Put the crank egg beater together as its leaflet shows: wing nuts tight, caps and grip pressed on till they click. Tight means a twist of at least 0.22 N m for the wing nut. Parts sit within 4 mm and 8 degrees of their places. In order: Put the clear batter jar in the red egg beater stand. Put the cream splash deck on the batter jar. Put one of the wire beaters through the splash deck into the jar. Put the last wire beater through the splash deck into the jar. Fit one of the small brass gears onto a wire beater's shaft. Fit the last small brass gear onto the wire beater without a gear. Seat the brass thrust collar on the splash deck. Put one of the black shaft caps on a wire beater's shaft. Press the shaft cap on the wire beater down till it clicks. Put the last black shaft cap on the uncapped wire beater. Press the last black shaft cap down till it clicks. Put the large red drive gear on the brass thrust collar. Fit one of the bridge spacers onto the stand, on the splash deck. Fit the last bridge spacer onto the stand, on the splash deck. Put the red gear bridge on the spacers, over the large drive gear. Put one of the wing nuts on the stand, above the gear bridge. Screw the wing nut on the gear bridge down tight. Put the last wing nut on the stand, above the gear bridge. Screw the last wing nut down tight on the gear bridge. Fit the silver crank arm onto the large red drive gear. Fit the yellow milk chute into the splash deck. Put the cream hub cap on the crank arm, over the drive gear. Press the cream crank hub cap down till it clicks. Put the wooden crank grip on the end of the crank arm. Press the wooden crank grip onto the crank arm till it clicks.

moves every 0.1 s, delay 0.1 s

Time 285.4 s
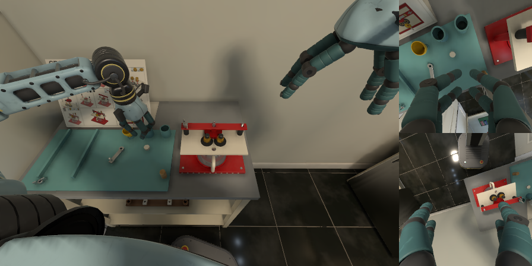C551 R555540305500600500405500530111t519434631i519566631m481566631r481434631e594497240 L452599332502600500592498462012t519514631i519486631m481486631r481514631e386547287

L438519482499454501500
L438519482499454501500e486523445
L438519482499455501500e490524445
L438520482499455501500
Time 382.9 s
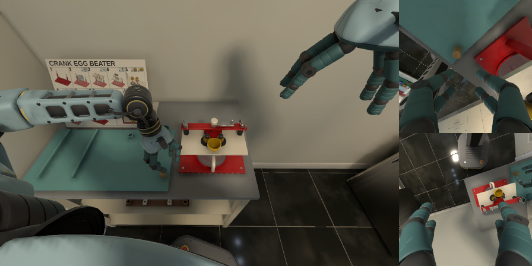C551 R555541305500600500405500530111t519434631i519566631m481566631r481434631e594497240 L472616311518597482571499571036t519526631i519474631m481474631r481526631e392550295

L492526493
L496515496
hold
hold
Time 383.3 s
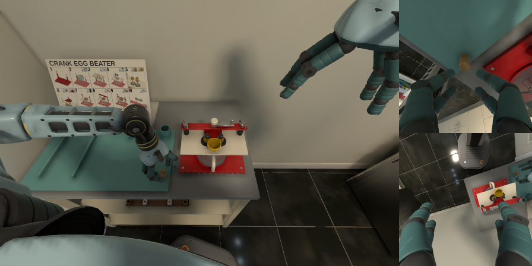C551 R555540305500600500405500530111t519434631i519566631m481566631r481434631e594497240 L469627309519597482571499570036t519526631i519474631m481474631r481526631e390553293

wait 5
L501499499
hold
hold
L501505499
L501511498500500501500
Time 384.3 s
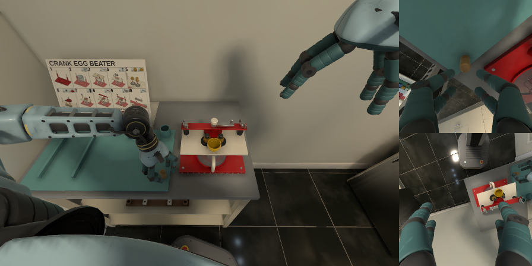C551 R555540305500600500405500530111t519434631i519566631m481566631r481434631e594497240 L469627309518597482571499570036t519526631i519474631m481474631r481526631e390553293

L501515498
L501515498
L500511498
hold
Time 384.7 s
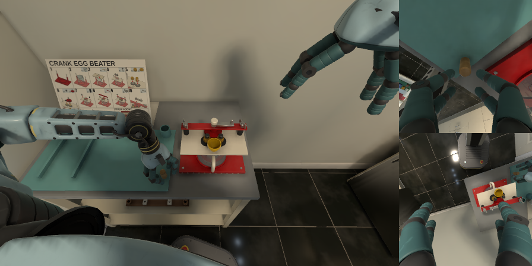C551 R555540305500600500405500530111t519434631i519566631m481566631r481434631e594497240 L469631309518597482571500570036t519526631i519474631m481474631r481526631e391554294

hold
hold
hold
Lt500495500i500506500m500506500r500494500
Lt500489500i500512500m500512500r500488500
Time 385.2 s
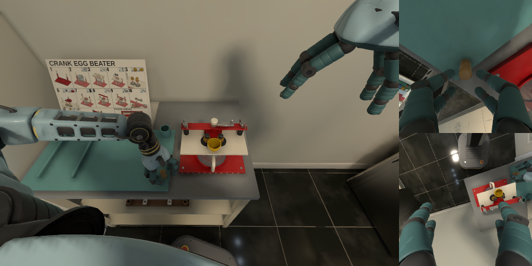C551 R555540305500600500405500530111t519434631i519566631m481566631r481434631e594497240 L469633309518597482571500570036t519526631i519474631m481474631r481526631e391554295

Lt500489500i500512500r500488500
Lt500499499i500503499m500503499r500497499
Lt500496498i500507497m500507497r500493497
Li500508497
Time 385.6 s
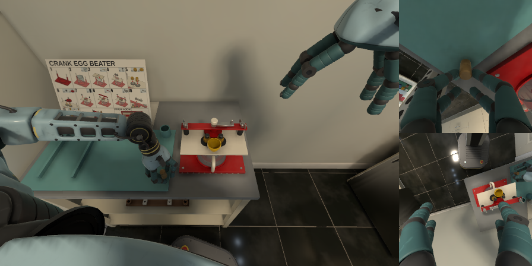C551 R555540305500600500405500530111t519434631i519566631m481566631r481434631e594497240 L469633309518597482571500570020t519519631i519482631m481484631r481516631e391554295

Lt500495499i500507498r500494498
L501496499
L501492499
L501483500t500495499i500507498m500501500
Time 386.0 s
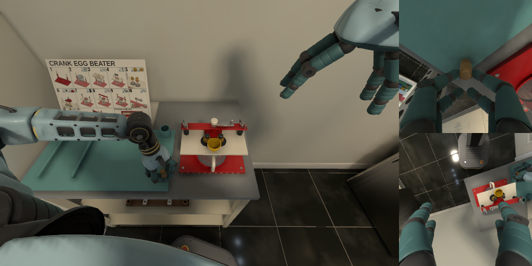C551 R555540305500600500405500530111t519434631i519566631m481566631r481434631e594497240 L469633309518597482571500570018t519517630i519483630m481489628r481510628e391554295

L503474500m500501500
L508460503
L514449506
L522439510500500501500e514481516
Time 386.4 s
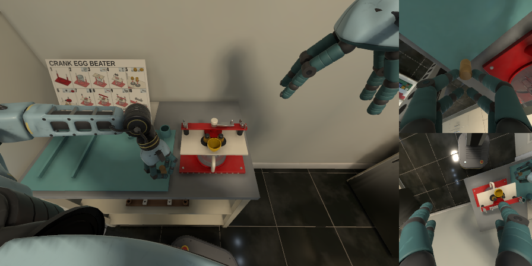C551 R555540305500600500405500530111t519434631i519566631m481566631r481434631e594497240 L470624309518597482571500571017t519517630i519483631m481490628r481510628e391553294

L528432512e520476522
L532428514
L534426515
L537427516500501501500
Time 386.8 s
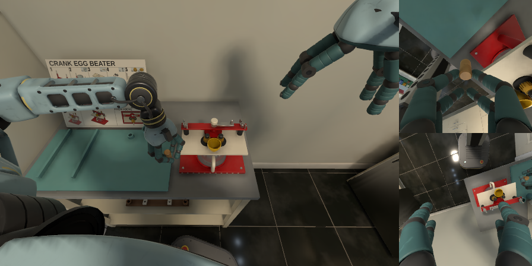C551 R555541305500600500405500530111t519434631i519566631m481566631r481434631e594497240 L478603314517597483571500571017t519517630i519483631m481490628r481510628e395546299

L541430517
L550440521500501501500
L559452525500500501500e563471530
L567468529500500501500e571476528
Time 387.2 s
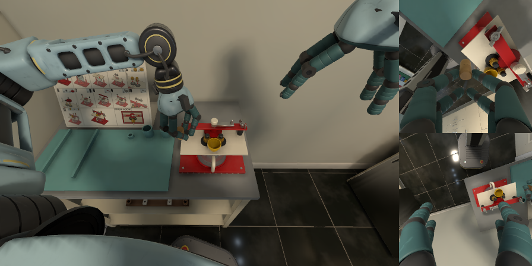C551 R555540305500600500405500530111t519434631i519566631m481566631r481434631e594497240 L491583320515597483571501570017t519517630i519483631m481490628r481510628e407538308

L572482531500500501500
L575492533501500501500
L574499533501500501500
L567506529
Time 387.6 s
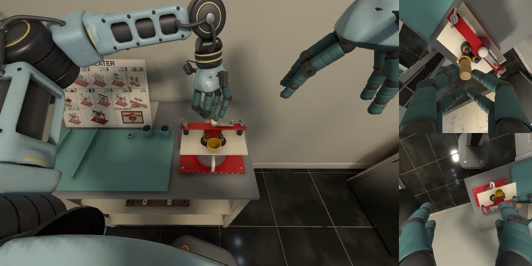C552 R554540305500600500405500530111t519434631i519566631m481566631r481434631e593497240 L512576330513597481571504570017t519517630i519483631m481490628r481510628e430531316

L557513524
L540519516502499500500
L524521509
L511517504
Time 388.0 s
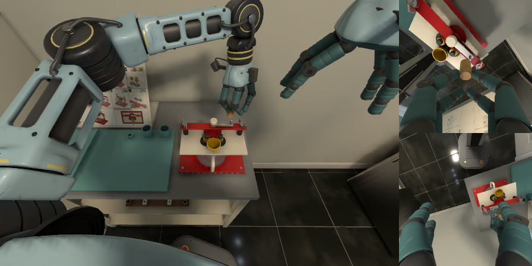C552 R554540305500600500405500530111t519434631i519566631m481566631r481434631e593497239 L529580338512598481571505570017t519517630i519483631m481490628r481510628e451533318

hold
hold
hold
hold
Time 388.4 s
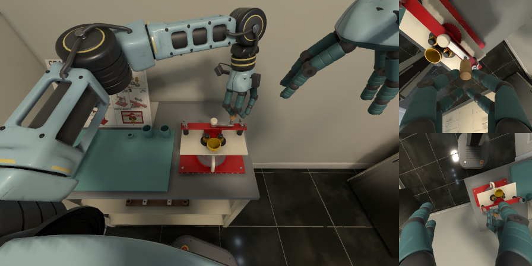C552 R554540305500600500405500530111t519434631i519566631m481566631r481434631e593497239 L531584339512598483571504571017t519517630i519483631m481490628r481510628e454534318

L499500499
hold
L499503498
L499506497
L499508497
L498510498
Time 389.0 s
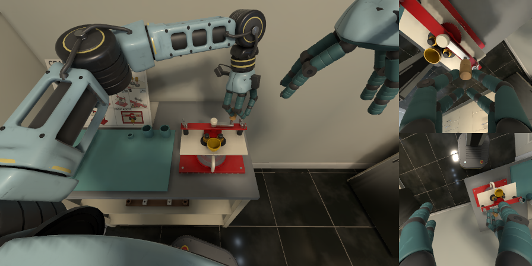C552 R554540305500600500405500530111t519434631i519566631m481566631r481434631e593497239 L531585338512598483571503571017t519517630i519483631m481490628r481510628e454535318

L498513499
L498516499
L499513499
hold
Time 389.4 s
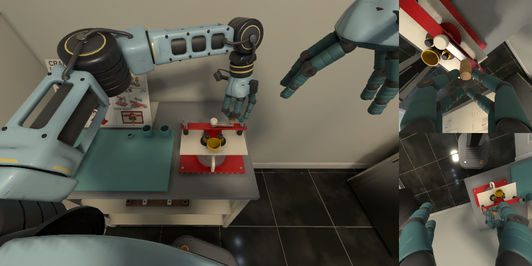C552 R554540305500600500405500530111t519434631i519566631m481566631r481434631e593497239 L531588338512598483571503571017t519517630i519483631m481490628r481510628e453536319

hold
hold
hold
hold
hold
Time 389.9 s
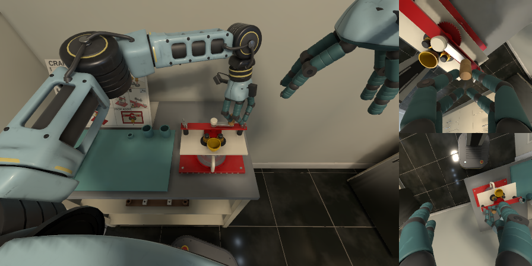C552 R554540305500600500405500530111t519434631i519566631m481566631r481434631e593497239 L531590338512598483571504571017t519517630i519483631m481490628r481510628e453537319

L499500499
L498500499
hold
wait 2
Lt500497499i500506498
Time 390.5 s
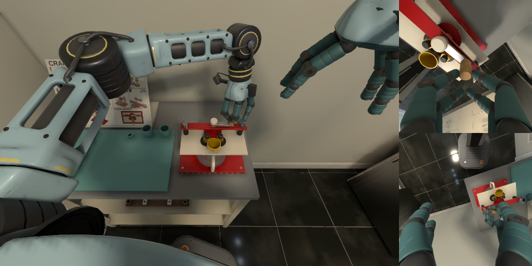C552 R554540305500600500405500530111t519434631i519566631m481566631r481434631e593497239 L531591338512598483571503571017t519517630i519483631m481490628r481510628e453537319

Lt500499500i500502500
Lt500501500i500499500m500499500r500501500
Lt500503500i500497500m500497500r500503500
Lt500505500i500495500m500495501r500505501
Lt500504500m500495500r500505500
Lt500502500m500493501r500507501
Lt500501500m500493502r500507502
Li500499500m500494502r500507502
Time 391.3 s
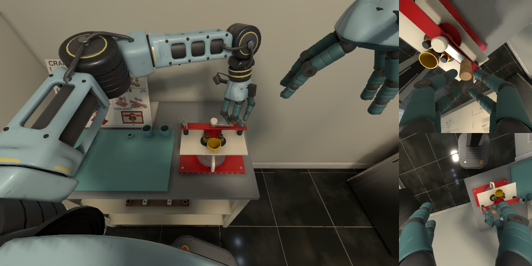C552 R554540305500600500405500530111t519434631i519566631m481566631r481434631e593497239 L531591338512598483571503571028t519522631i519478631m481485629r481515629e453537319

L499498499m500495501
L499497499501500500500m500497501r500504501
L500493498505500503500
L501489497510500507500
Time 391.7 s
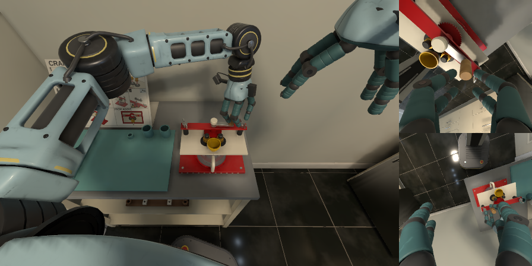C552 R554540305500600500405500530111t519434631i519566631m481566631r481434631e593497239 L531590338512598483571503571029t519523631i519477631m481478630r481521631e452537319

L502488497513500509500m500499500
L502488497514500510500
L501492498511500508500
L500495498
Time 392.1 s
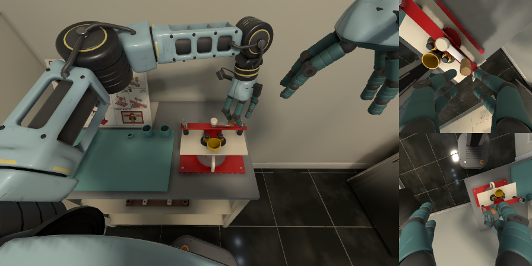C552 R554540305500600500405500530111t519434631i519566631m481566631r481434631e593497240 L531587338504600494571501571029t519523631i519477631m481477631r481523631e455533317

hold
hold
hold
hold
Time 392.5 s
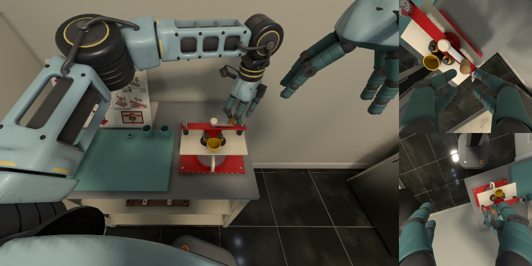C552 R554540305500600500405500530111t519434631i519566631m481566631r481434631e593497240 L531586338500600500570500571029t519523631i519477631m481477631r481523631e457531317

Lt500496500i500505500m500504500r500495500
hold
Lt500496500m500504500r500495500
Lt500496500i500505500m500504500r500495500
Lt500496500i500505500m500504500r500495500
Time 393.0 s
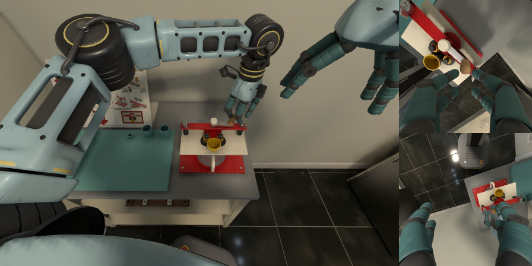C552 R554540305500600500405500530111t519434631i519566631m481566631r481434631e593497240 L531586338500600500571500571020t519518631i519482631m481481631r481518631e457531317

Lt500496500i500505500m500504500r500495500
Lt500496500i500505500m500504500r500495500
Lt500496500i500505500m500504500r500495500
Lt500496500i500505500m500504500r500495500
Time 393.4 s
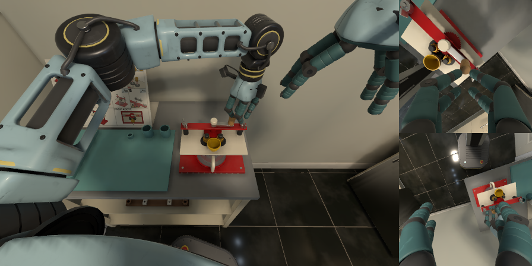C552 R554540305500600500405500530111t519434631i519566631m481566631r481434631e593497240 L531586338500600500571500571011t519514631i519487631m481485631r481513631e457531317

Lt500496500i500505500m500504500r500495500
Lt500496500i500505500m500504500r500495500
Lt500496500i500505500m500504500r500495500
Lt500496500m500499500
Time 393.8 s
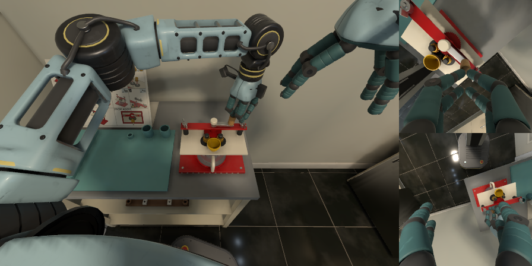C552 R554540305500600500405500530111t519434631i519566631m481566631r481434631e593497240 L531586338500600500571500571000t519509631i519493631m481489631r481507631e457531317

Lt500496500
L499500499t500493497i500512494m500512495r500488494
L499504499t500497498i500507497m500507498r500495497
L500509499r500496498
L500511499
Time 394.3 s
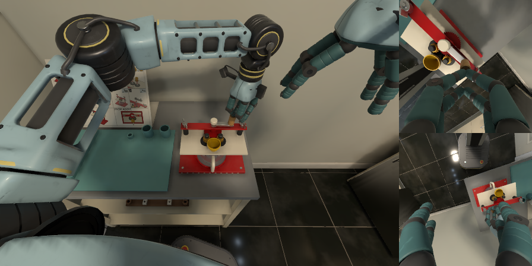C551 R554540305500600500405500530111t519434631i519566631m481566631r481434631e593497240 L531587338500600500571500571000t519507631i519494631m481491630r481504630e457531317

L500511499t500497499
L499512500i500504499
L499513501t500485493i500520489m500521489r500479488
Lt500475485i500534474m500535475r500465473
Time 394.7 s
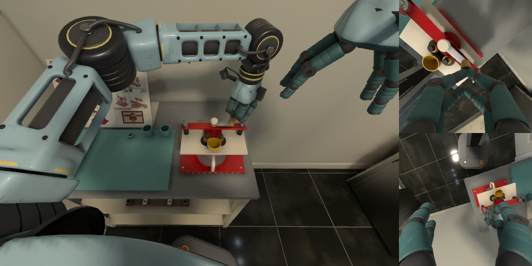C551 R555540305500600500405500530111t519434631i519566631m481566631r481434631e594497241 L531588339500600501571499571000t519508631i519496630m481492630r481504631e458532318

Lt500469479i500540464m500541465r500460463
L500506501
L499500501t500471480
L499496500
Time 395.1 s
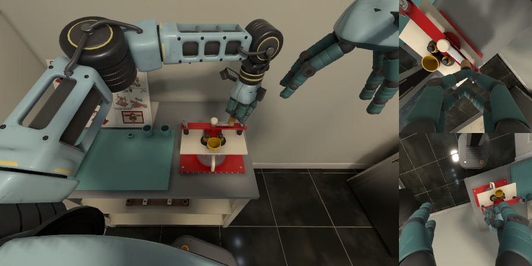C551 R555540305500600500405500530111t519434631i519566631m481566631r481434631e593497241 L531588339499600501571500571000t519506630i519497629m481493630r481502630e458532318

L499493500
L499493499i500539465
hold
hold
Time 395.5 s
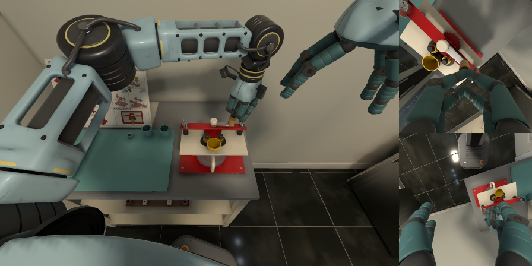C552 R554540305500600500405500530111t519434631i519566631m481566631r481434631e593497239 L531587338500600500571500571000t519506630i519497629m481493630r481502630e457531316

hold
hold
hold
Lt500475483i500536470m500537470r500465469
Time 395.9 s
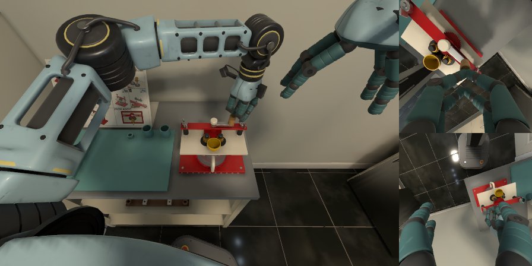C551 R554540305500600500405500530111t519434631i519566631m481566631r481434631e593497240 L531586338500600500571500571000t519506630i519497629m481493630r481502630e457531317

Lt500491493i500516488m500518487r500484487
Lt500511500i500489500m500492499r500511499
Lt500519502i500478502m500482501r500522501
Lm500482502r500521502
hold
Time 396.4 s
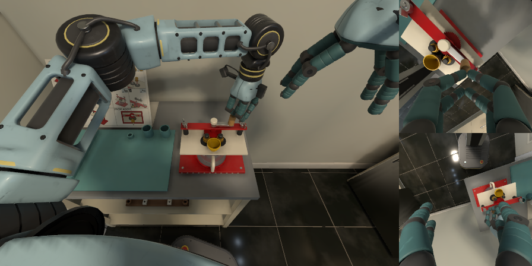C551 R554540305500600500405500530111t519434631i519566631m481566631r481434631e593497240 L531586338500600500571500571007t519514629i519491629m481488629r481510629e457531317

Lt500503501m500494501r500507501
Li500498500r500502500
L498502499495500496500t500499500m500500501
L497506500486500490500m500501500
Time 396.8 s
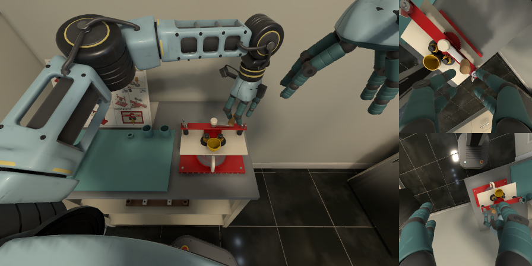C552 R554540305500600500405500530111t519434631i519566631m481566631r481434631e593497240 L531586338500600500571500571033t519525632i519476631m481476631r481524631e457531317

L496510501482500487500i500501500
L496513502r500499500
L497512501492500494500t500499500m500501500
hold
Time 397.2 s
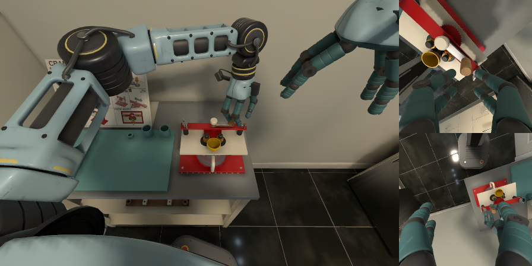C552 R554540305500600500405500530111t519434631i519566631m481566631r481434631e593497239 L531589338510598486571503571031t519524631i519476631m481476631r481524631e453536319

hold
L500501498
hold
hold
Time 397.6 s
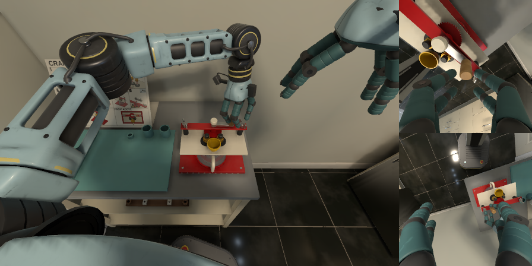C551 R554540305500600500405500530111t519434631i519566631m481566631r481434631e593497240 L530591338512598483571504571030t519523631i519477631m481477631r481523631e452538319

hold
Lt500494500i500510500m500505500r500490500
hold
Lt500494500i500505500m500505500r500495500
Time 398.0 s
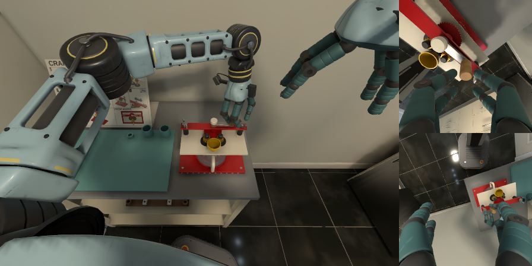C552 R554540305500600500405500530111t519434631i519566631m481566631r481434631e593497239 L531591338512598483571504571024t519520631i519480631m481479631r481520631e453538319

Li500502500m500505500r500496500
Lt500499499i500500499m500505500
Lt500497499i500504499m500502500
Lt500494498i500509497m500505498r500494498
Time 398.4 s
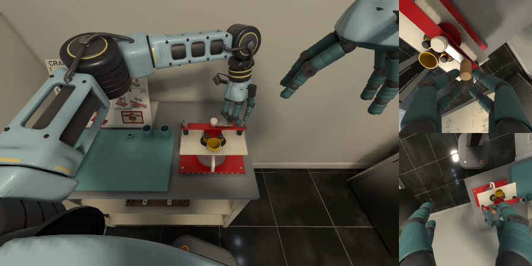C552 R554540305500600500405500530111t519434631i519566631m481566631r481434631e593497240 L531591338512598483571504571019t519518632i519482632m481484631r481515631e452538319

Lt500493498i500511497m500506497r500493497
L499498499m500506497
L499495499
L499494499
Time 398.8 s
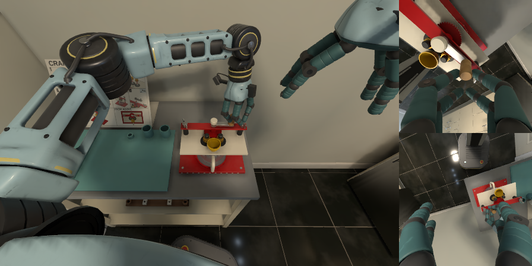C552 R554540305500600500405500530111t519434631i519566631m481566631r481434631e593497239 L531591338512598483571504571017t519517631i519484631m481490629r481508628e452538319

Lm500501500
hold
hold
hold
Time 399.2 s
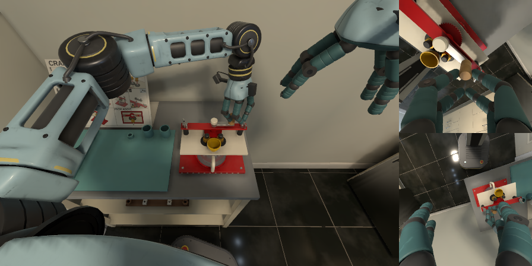C552 R554540305500600500405500530111t519434631i519566631m481566631r481434631e593497239 L531590338512598483571504571017t519517631i519483632m481491628r481507628e453537319

L500501499
L500504499
hold
hold
hold
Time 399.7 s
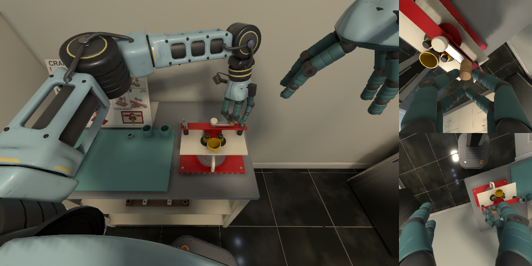C552 R554540305500600500405500530111t519434631i519566631m481566631r481434631e593497239 L531590338512598483571504571017t519517631i519483632m481491628r481507628e453538319

hold
Lt500496499i500508497
Lt500499500i500503499
Lt500501500i500499500m500499500r500501500
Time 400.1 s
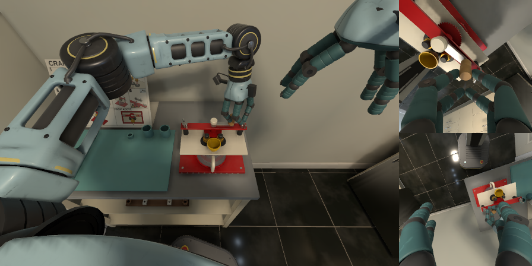C552 R554540305500600500405500530111t519434631i519566631m481566631r481434631e593497240 L531591338512598483571504571017t519517631i519483632m481491628r481507628e453538319

Lt500503500i500496500m500497500r500503500
Lt500505500i500495500m500494501r500506501
Lt500507500i500493500m500489502r500512502
Lt500504500i500495500m500490502r500512502
Li500498500m500491502r500510502
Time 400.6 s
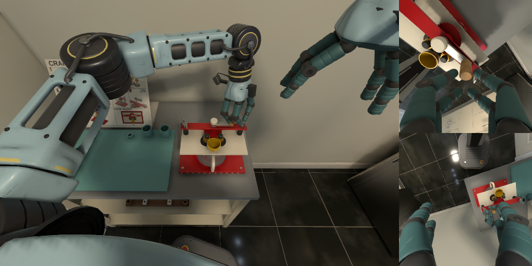C552 R554540305500600500405500530111t519434631i519566631m481566631r481434631e593497239 L531591338512598483571504571027t519522631i519478632m481486629r481512629e453538319

Li500500499r500506501
Lr500504501
Lm500498500
hold
L499498499
L499493499
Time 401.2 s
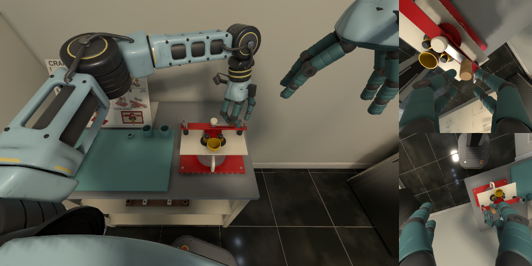C552 R554540305500600500405500530111t519434631i519566631m481566631r481434631e593497239 L531591338512598483571504571031t519524631i519477631m481477631r481523631e453538319

L499485499e502491498
L499475499
L499465498
L499458498
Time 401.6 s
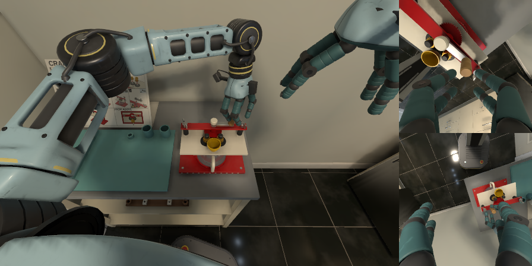C552 R554540305500600500405500530111t519434631i519566631m481566631r481434631e593497239 L531587338512598483571503571031t519524631i519477631m481477631r481523631e453536318

L499453498
L499457499
L499464499
L499476499
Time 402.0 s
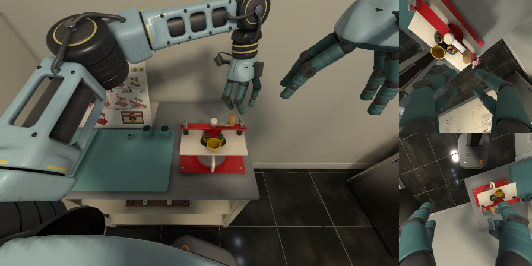C552 R554541305500600500405500530111t519434631i519566631m481566631r481434631e593497240 L530574338512598483571503571031t519524631i519477631m481477631r481523631e454530317

hold
hold
hold
hold
